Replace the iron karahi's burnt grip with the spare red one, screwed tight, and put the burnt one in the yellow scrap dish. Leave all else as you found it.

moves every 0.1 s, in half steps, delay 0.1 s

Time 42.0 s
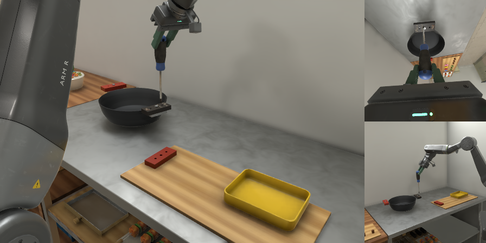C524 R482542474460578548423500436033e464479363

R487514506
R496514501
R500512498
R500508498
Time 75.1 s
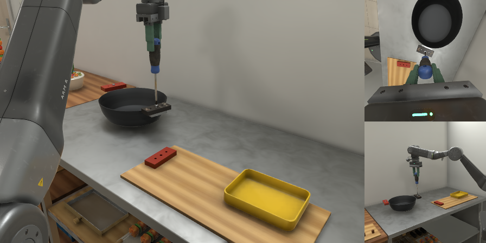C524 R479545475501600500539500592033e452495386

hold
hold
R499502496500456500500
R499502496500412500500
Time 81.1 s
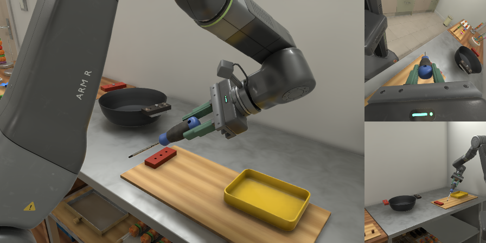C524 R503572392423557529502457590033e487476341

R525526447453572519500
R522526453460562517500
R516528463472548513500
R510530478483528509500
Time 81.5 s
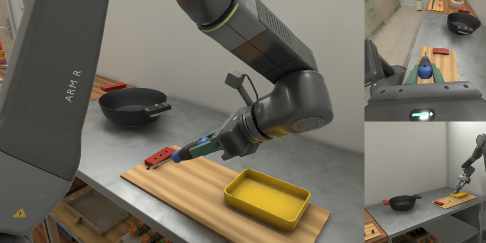C524 R509578382435560547553491584033e487473332

R502526489492512503500
R499514496
R498504498500500500500
hold
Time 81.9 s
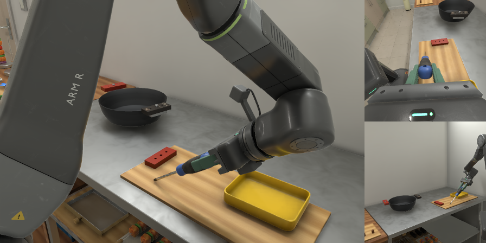C524 R510583379439561551564500577033e489474331

hold
hold
hold
R504512491502500498506
R511528484503500493500
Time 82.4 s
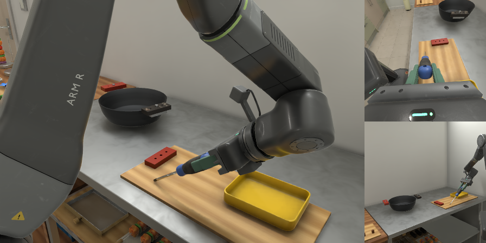C524 R511583379439561551564500577033e489474331

R516546479504500491500
R518556478504500487500
R519560480506500487506
R517560483506500487500
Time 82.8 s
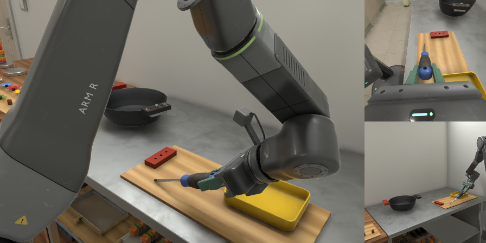C524 R514593375443563553564493577034e496477332

R514556487504500487500
R511548492502500487500
R506536497502500491500
R502524498501500494500
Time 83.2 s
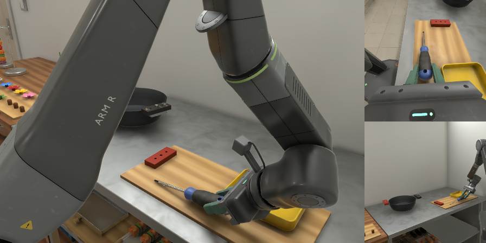C524 R518605373448566555563485576034e504483333

R500512498
hold
hold
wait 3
R498498500
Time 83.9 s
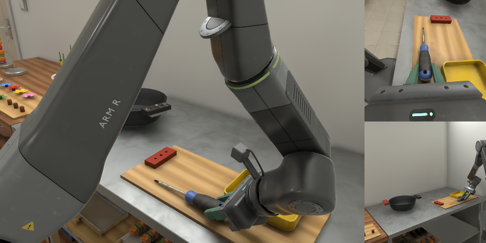C524 R518607373450566555563484576033e506484334

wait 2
R498498498
hold
R498498498502500500512
hold
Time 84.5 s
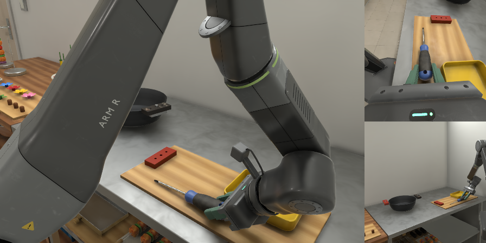C524 R518607373450566555562484576033e505484334

R498498498500500500500
hold
hold
hold
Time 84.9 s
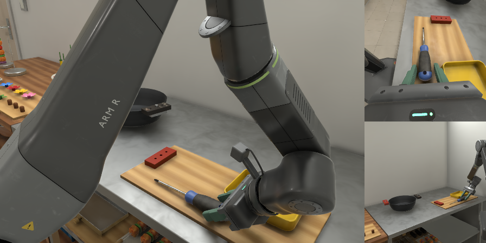C524 R518607373450566555562484576045e505484334

R499482496
R501462496500498500500
R498450500501490496500
R491448508501476494500
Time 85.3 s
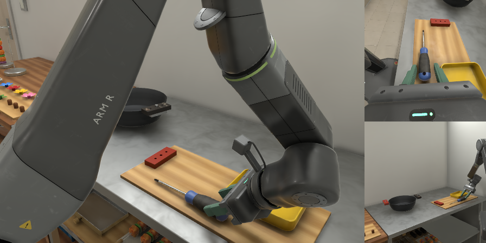C524 R518602372449566555561483577045e503482332

R479454520500456488500
R469464532501440484500
R464472539500428480500
R465478541500424478500
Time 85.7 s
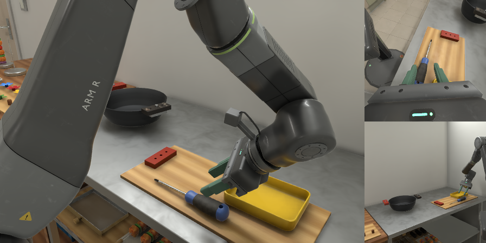C524 R514593378440572535529478593045e494478336

R465482543500422478500
R467486543502422477500
R471490544502422477500
R476494547502422479506
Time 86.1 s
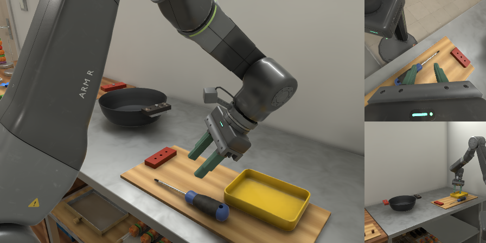C524 R507590387443582500469478593045e485478348

R476498549502422479500
R479498551502422477500
R480498555502422477500
R482498556500422480500
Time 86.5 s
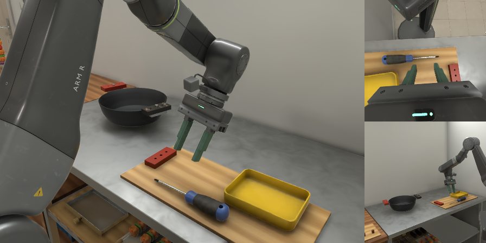C524 R502589398465590473420487559051e475479358

R482496558500420480500
R483492560500420480500
R483490560498422480500
R483488562496422480500
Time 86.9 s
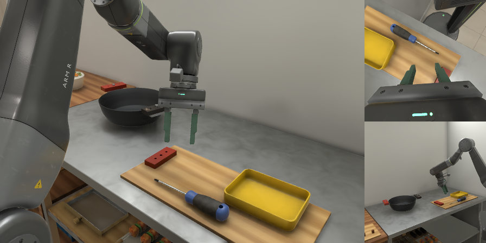C524 R499588411499593462400500504051e464481367

R483486564496422480500
R481486564496422480500
R481486564494420481500
R480486569494420479500
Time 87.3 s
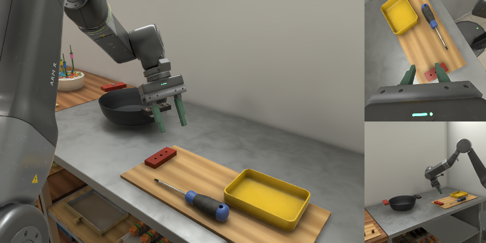C524 R495586425533589468415513448051e453482371

R479486573494420479500
R477488575492420481500
R478488577492420481500
R476488580492420481500
